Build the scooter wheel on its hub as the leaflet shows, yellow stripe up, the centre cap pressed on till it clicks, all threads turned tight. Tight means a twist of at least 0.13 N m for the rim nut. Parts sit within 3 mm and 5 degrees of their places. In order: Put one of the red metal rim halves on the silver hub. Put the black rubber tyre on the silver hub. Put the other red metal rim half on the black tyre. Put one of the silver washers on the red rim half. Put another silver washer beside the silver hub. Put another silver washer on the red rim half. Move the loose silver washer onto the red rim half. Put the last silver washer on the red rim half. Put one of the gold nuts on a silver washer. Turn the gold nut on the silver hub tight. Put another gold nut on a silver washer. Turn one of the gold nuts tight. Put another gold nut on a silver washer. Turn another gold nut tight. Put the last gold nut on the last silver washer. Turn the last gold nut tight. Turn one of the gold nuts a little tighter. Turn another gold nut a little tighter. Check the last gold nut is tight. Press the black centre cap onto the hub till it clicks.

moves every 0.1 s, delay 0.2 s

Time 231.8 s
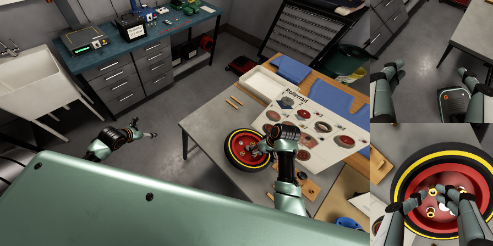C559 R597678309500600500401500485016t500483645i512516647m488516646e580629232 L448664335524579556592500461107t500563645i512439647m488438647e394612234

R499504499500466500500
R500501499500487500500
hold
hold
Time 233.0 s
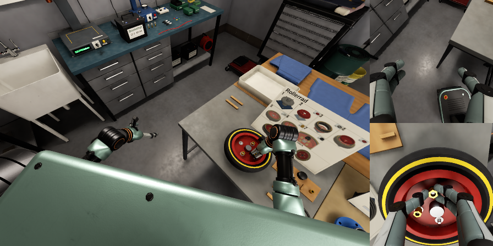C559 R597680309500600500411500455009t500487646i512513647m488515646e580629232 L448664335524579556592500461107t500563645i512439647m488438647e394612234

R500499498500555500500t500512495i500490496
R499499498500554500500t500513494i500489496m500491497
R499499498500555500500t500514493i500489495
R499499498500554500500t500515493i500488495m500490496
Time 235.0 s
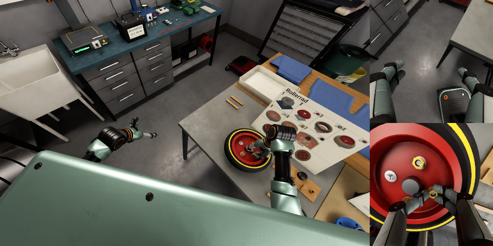C559 R595680309500600499585499448006t500489645i512511646m488512646e578630232 L448664335524579556592500461107t500563645i512439647m488438647e394612233

R501498499501532501500
R500498499500511500500
R500498498i500491497m500489496
hold
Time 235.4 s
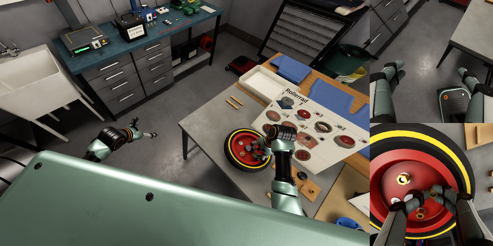C559 R595680310500600500542500409005t500489645i512510646m488512646e578630232 L448664335524579556592500461107t500563645i512439647m488438647e394611233

hold
hold
R500498498501498500500t500508497i500495498m500494498
R500498498501496500500t500501500i500501500m500501500
R500497499500496500500t500499500i500502500m500502500
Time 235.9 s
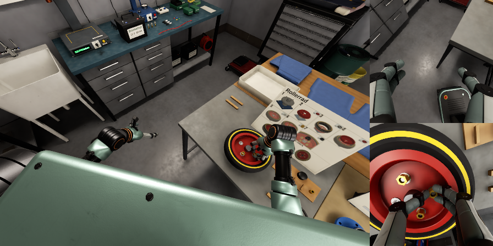C559 R595680310500600500543500410006t500489645i512510646m488512646e578630232 L448664335524579556592500461107t500563645i512439647m488438647e394611233

R501495498t500498500i500503500m500503500
R504491496500502501500t500497499i500504500m500504500
R510487492t500494499i500506499m500505499
R523484484500490500500t500494499i500506500m500504500
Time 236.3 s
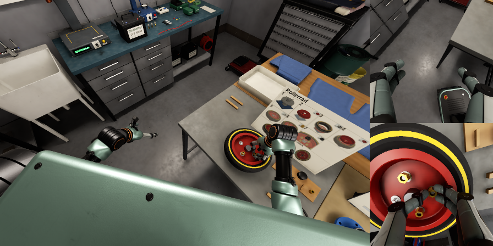C559 R596679309500600500546500411012t500485646i512513647m488515647e579630232 L448664335524579556592500461107t500563645i512439647m488438647e394611233

R535484476500474500500t500496500m500502500
R541488472500461500500
R540494472500454501500
R539497472500451501500
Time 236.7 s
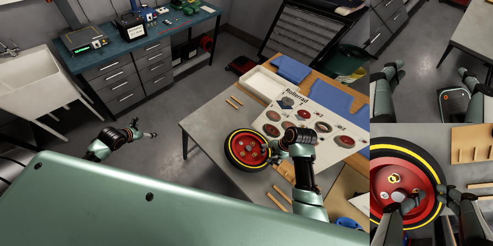C559 R607672302501600500567499425022t500480645i512518646m488519646e592626226 L448664335524579556592500461107t500563645i512439647m488438647e394612234

R539499473500451500500
R539501473500451500500
R540502472500450500500
R539504473501451500500
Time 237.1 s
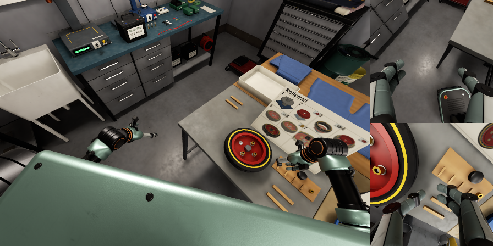C559 R625672290500600500600500491022t500480645i512519647m488519646e612613213 L448664335524579556592500461107t500563645i512439647m488438647e394612234

R538505473500450500500
R535507475500453500500
R535508476500454500500
R533510477500456500500
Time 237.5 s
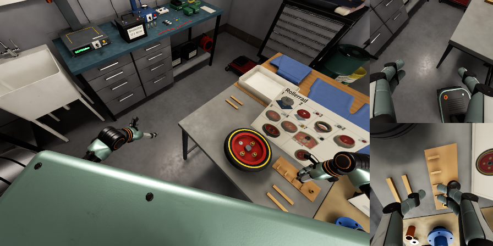C559 R642674279500600500579500561022t500480645i512519647m488519646e625595205 L448664335524579556592500461107t500563645i512439647m488438647e393612234

R531513478500458500500
R527515480500463500500
R523518483500473500500
R517518487500484499500
